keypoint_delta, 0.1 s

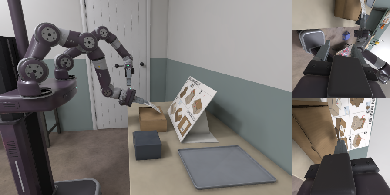R -7 312 924, 93 35 8, 35 -94 3, 0. L -127 238 1183, 8 67 -74, 9 -75 -66, 70. Base. Camera 459, 0 29 96, 100 0 0

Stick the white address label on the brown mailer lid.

R502502496498504500501496500 L500500500500500501500500501 B500500500
